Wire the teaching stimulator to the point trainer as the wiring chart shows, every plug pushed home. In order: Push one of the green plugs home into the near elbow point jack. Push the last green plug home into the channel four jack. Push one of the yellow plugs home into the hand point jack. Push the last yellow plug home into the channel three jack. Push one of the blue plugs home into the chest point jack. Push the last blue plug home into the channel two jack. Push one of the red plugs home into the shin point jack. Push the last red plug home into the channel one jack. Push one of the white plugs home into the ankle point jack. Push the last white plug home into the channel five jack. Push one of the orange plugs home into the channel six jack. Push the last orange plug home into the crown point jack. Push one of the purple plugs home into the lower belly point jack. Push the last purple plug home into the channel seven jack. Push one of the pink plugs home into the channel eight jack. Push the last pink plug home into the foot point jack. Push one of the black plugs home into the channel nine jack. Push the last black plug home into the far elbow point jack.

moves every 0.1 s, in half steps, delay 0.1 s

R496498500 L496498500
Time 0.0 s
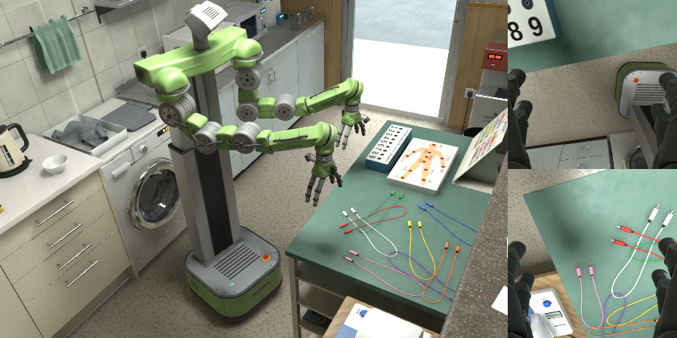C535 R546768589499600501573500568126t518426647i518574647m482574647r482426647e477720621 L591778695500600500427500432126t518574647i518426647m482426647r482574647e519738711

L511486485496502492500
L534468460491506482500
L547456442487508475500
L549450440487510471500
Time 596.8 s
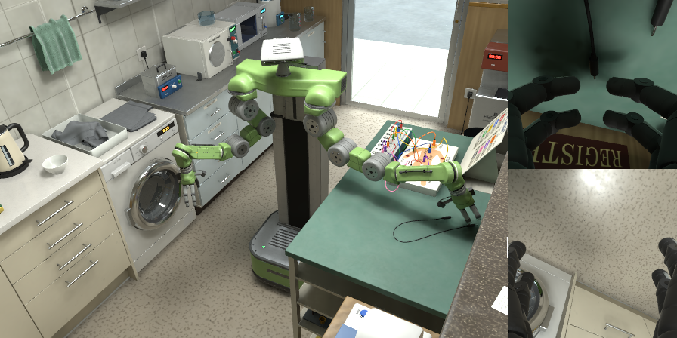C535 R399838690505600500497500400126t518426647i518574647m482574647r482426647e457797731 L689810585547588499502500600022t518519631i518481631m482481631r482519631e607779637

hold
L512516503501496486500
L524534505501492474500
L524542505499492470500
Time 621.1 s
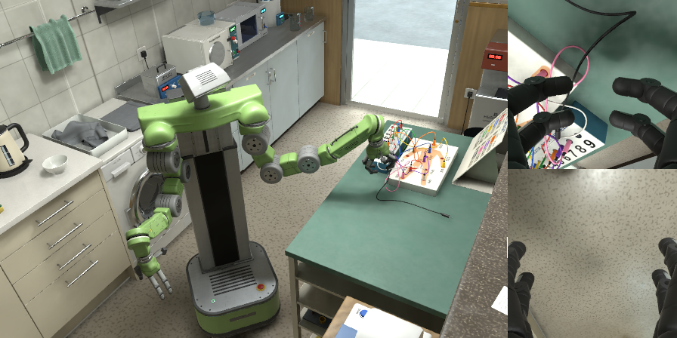C535 R374838552503600503569500428126t518426647i518574647m482574647r482426647e386797623 L616794650521597513402521504034t518525631i518475631m482475630r482525630e539775653

L503518478512532509500
L503518480509532510500
L503516482509534510500
L503516484509534510500
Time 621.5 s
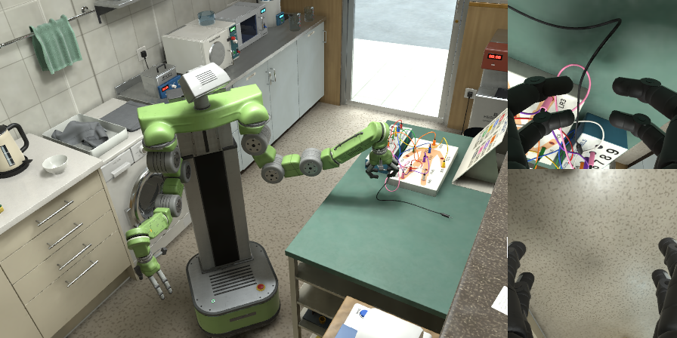C535 R374838552503600504569500428126t518426647i518574647m482574647r482426647e386797623 L617798646517597516405512530034t518525631i518475631m482475630r482525630e541776650

L503516486509534510500
L501518488509532510500
L500516490508528508500
L500510496504516504500
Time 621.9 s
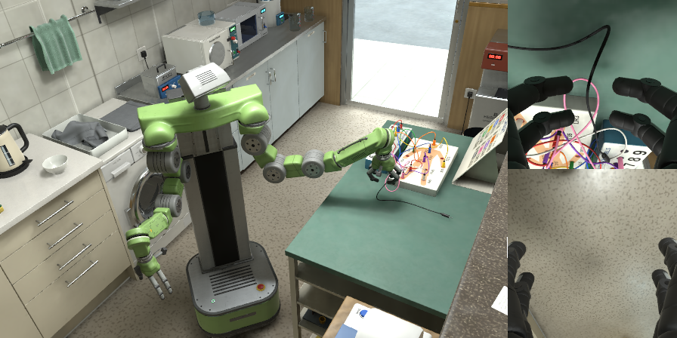C535 R374838552503600504569500428126t518426647i518574647m482574647r482426647e386797623 L618802642514597520415501553034t518525631i518475631m482475630r482525630e543777648

hold
hold
hold
L498514502
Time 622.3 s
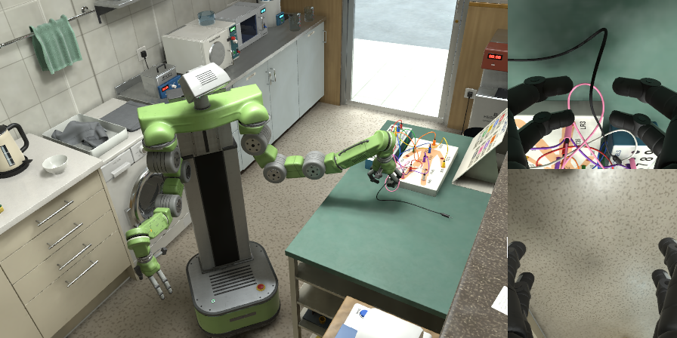C535 R374838552503600503569500428126t518426647i518574647m482574647r482426647e386797623 L618803642514597520418500557034t518525631i518475631m482475630r482525630e543777648

L498532502e496522502
L498540502e490520503
L500538502e490518503
L500536502e490518503
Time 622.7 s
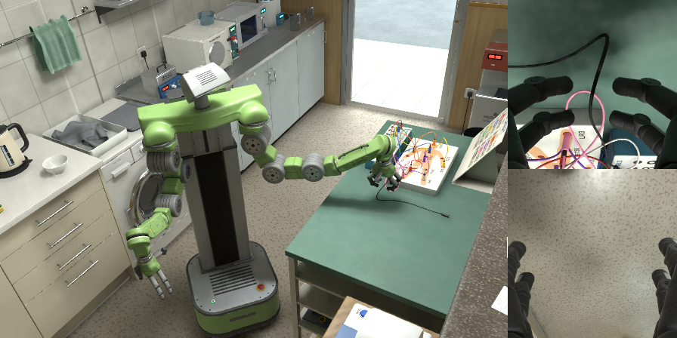C535 R374838552503600503569500428126t518426647i518574647m482574647r482426647e386797623 L619812642513597520418500557034t518525631i518475631m482475630r482525630e542782648

L498534502e490518503
L498520502e492512502
hold
L498498502
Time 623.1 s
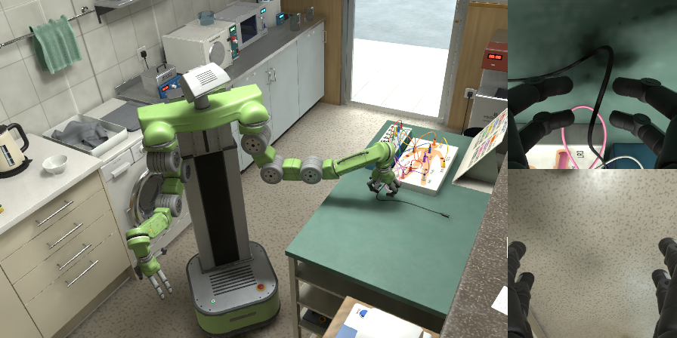C535 R374838552503600504569500428126t518426647i518574647m482574647r482426647e386797623 L619817642514597520418500557034t518525631i518475631m482475630r482525630e541784649

Lt500497500i500503500m500503500r500497500
Lt500495500i500505500m500505500r500495500
Lt500495500i500505500
Li500505500m500505500r500495500
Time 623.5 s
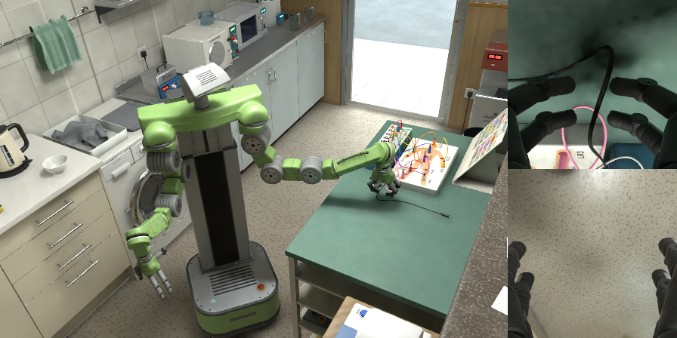C535 R374838552503600504569500428126t518426647i518574647m482574647r482426647e386797623 L619817642514597520418500557026t518520631i518479631m482479630r482521630e541784649

Lt500498500i500505500m500505500r500495500
Lt500498500i500505500m500505500r500495500
Lt500497500i500505500m500505500r500495500
Lt500497500i500505500m500505500r500495500
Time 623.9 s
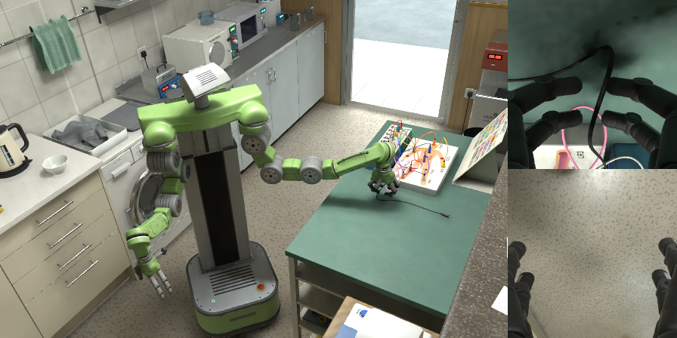C535 R374838552503600504569500428126t518426647i518574647m482574647r482426647e386797623 L619817642514597520418500557017t518518631i518484631m482484630r482516630e541784649

Lt500496500i500505500m500505500r500495500
Lt500496500i500505500m500505500r500495500
Lt500496500i500505500m500505500r500495500
Lt500496500i500505500m500505500r500495500
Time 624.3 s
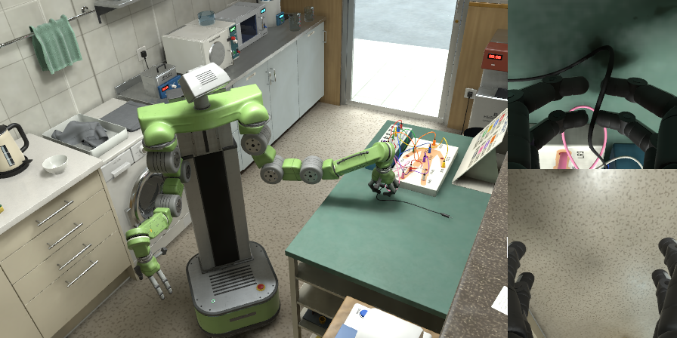C535 R374838552503600504569500428126t518426647i518574647m482574647r482426647e386797623 L619817642514597520418500557007t518513631i518490631m482490631r482510631e541784649

Lt500496500i500505500m500505500r500495500
Lt500495500i500504500m500504500r500495500
L496496500t500495500i500503500m500503500r500497500
L490488496498500498500t500495500
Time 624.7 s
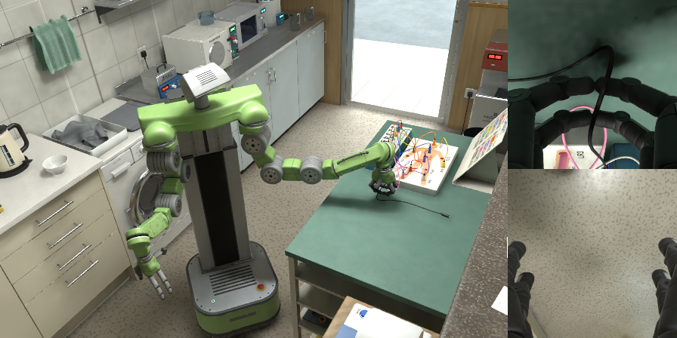C535 R374838552503600504569500428126t518426647i518574647m482574647r482426647e386797623 L619817642514597520418500557000t518508631i518494631m482493632r482506632e541784649

L485480489t500499498i500503498m500504498r500496498
L481478485498500498500t500498498i500505497m500506497r500494497
L479478485498500498500
L477478485498500496500i500505498
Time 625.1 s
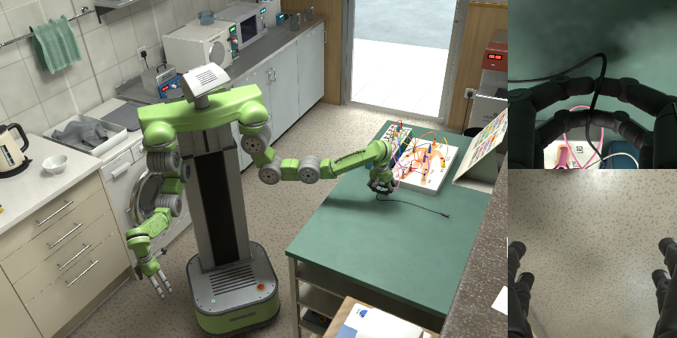C535 R374838552503600504569500428126t518426647i518574647m482574647r482426647e386797623 L614812639516597519418503557000t518508631i518495631m482494631r482506631e537782648

L477478481496500496500t500496498i500507497m500507496r500492496
L475480479496500496500
L473482477496500494500r500493496
L471484475494500494500m500507496
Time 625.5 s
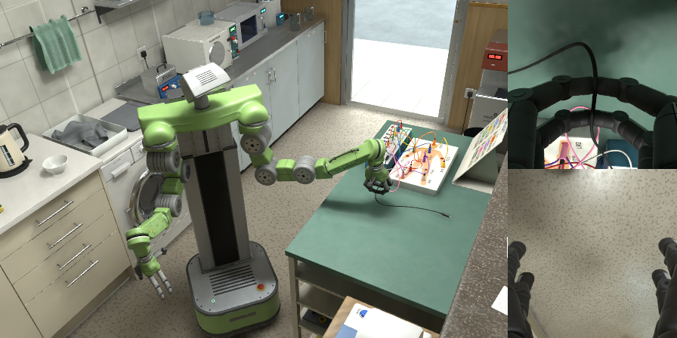C535 R374838552503600504569501428126t518426647i518574647m482574647r482426647e386797623 L610808634520597516418507557000t518507631i518496631m482494631r482505631e532782647

L469484472494500492500
L469486470494500492500
L468488468492500492500
L466490466492500492500
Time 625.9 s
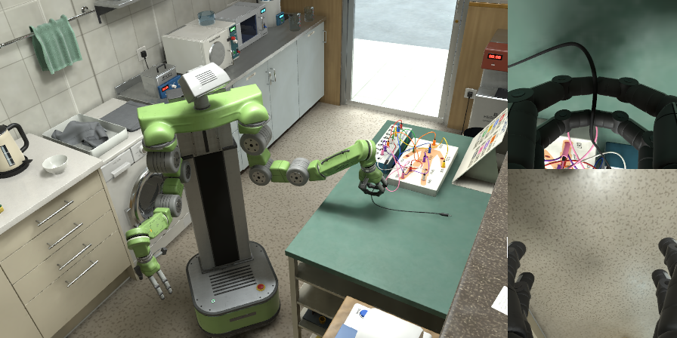C535 R374838552503600504569501428126t518426647i518574647m482574647r482426647e386797623 L603806628527596512419516557000t518507631i518496631m482494631r482505631e525784646

Re500502500 L464492462494500492500e462496498
L464494460494500494500e468504494
L466496462494500494500e476514491
L479500477e486512493
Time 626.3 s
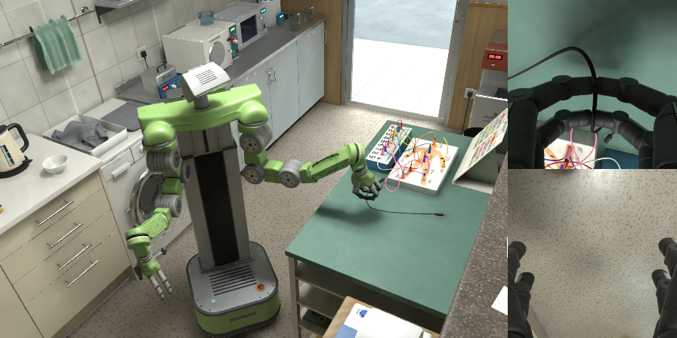C535 R374838552503600504569500428126t518426647i518574647m482574647r482426647e386797623 L596805619532594507420523556000t518507631i518496631m482494631r482505631e518786645

Le496500498
hold
hold
hold
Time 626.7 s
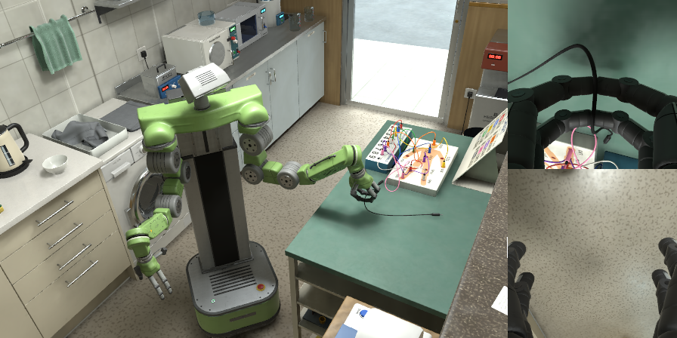C535 R374838552503600503569500428126t518426647i518574647m482574647r482426647e386797623 L595805618532594507420523556000t518507631i518496631m482494631r482505631e518786645

hold
L496498498
L481500479
L468504460498500498500
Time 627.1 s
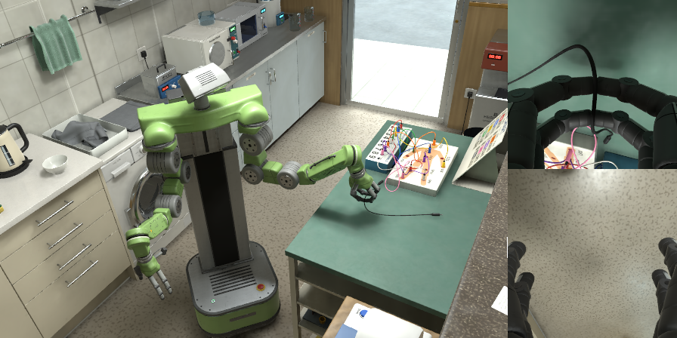C535 R374838552503600503569500428126t518426647i518574647m482574647r482426647e386797623 L594805616532594507420523556000t518507631i518496631m482494631r482505631e517786645

L462508452
L460512452
L462514452
L466518452
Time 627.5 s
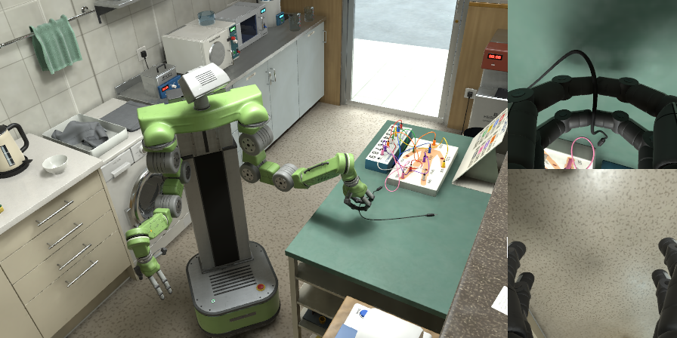C535 R374838552503600504569500428126t518426647i518574647m482574647r482426647e386797623 L585807605534594507420525555000t518507631i518496631m482494631r482505631e512787642

L468522454498500500500
L468524454
L468526454
L470530454498500498500
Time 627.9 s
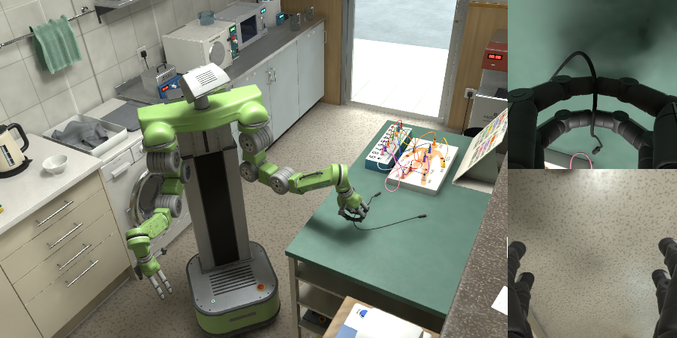C535 R374838552503600504569500428126t518426647i518574647m482574647r482426647e386797623 L579813594534594506420525555000t518507631i518496631m482494631r482505631e509789639

L472534457
L476532461
L485520477t500501499i500499498m500501498r500499498
L494506494t500510501i500488500m500489499r500511499
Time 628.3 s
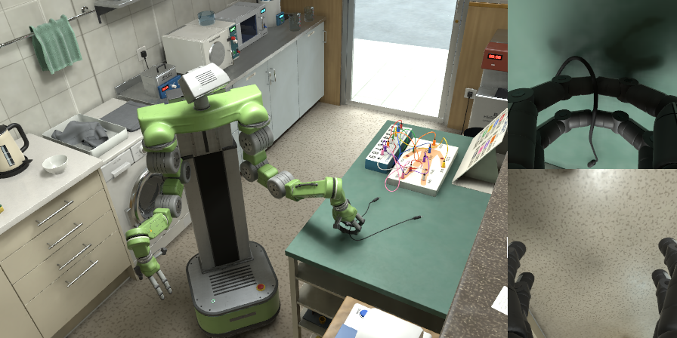C535 R374838552503600504569500428126t518426647i518574647m482574647r482426647e386797623 L574820586535594506421526555000t518509631i518495630m482493631r482506631e507792637

Lt500516501i500480500m500482499r500518499
Lt500515501i500482500m500483500r500518500
Li500488500
Lt500504500r500505500
